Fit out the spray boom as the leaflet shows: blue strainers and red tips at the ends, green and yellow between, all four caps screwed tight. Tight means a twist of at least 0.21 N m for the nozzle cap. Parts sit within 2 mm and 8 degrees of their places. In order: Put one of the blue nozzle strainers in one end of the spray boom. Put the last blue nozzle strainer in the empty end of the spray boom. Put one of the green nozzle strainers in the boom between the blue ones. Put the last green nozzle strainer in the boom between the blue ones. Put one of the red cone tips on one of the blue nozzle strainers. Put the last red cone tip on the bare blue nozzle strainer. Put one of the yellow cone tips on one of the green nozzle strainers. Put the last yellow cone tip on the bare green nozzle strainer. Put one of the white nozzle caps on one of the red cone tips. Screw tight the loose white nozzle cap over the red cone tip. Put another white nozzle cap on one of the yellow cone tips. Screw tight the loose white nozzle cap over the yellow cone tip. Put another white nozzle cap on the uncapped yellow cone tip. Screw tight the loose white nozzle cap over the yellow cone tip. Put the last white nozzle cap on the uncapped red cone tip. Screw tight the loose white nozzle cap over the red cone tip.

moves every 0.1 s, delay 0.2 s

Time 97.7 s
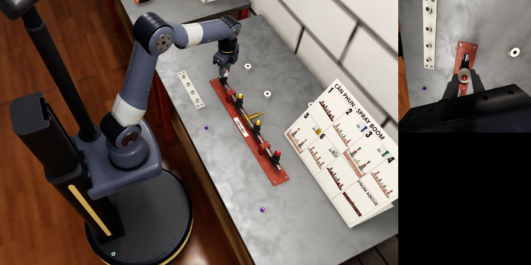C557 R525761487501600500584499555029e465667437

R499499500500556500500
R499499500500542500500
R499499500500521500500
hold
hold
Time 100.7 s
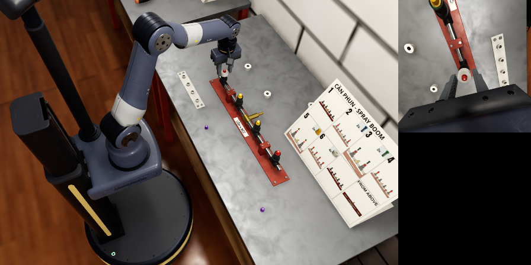C557 R525761487500600500418500443038e465667437

R499499499500443500500
R500499499500450500500
R500499499500468499500
hold
R499499499500498500500
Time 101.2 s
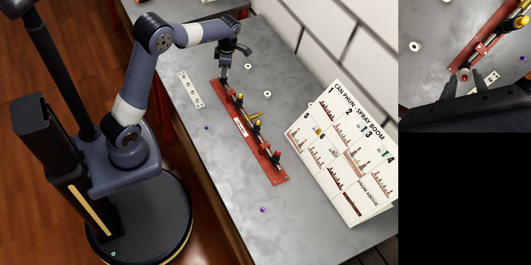C557 R525761487501600500496500400038e465667437

hold
hold
R500500499501501500479
hold
hold
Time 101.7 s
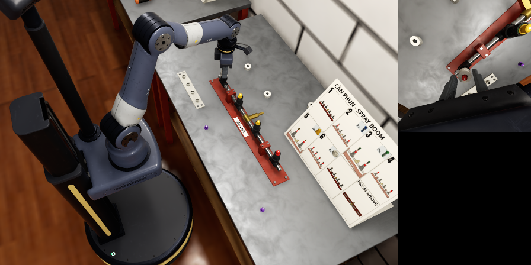C557 R525761487500600500498500400036e465667437

hold
R499499499500504500500
R499499499500523500500
R499499499500544500500
R499499499500556500500
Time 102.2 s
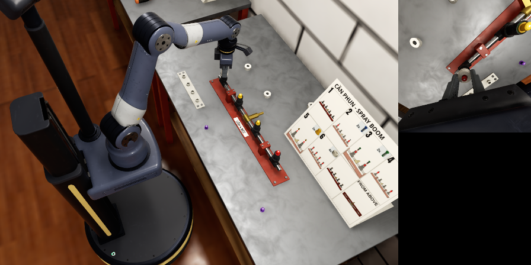C557 R525761487501600501474501403029e465667437

R499499499500559500500
R499499499500560500500
R499499499500559500500
R499499499500559500500
R499499499500559500500
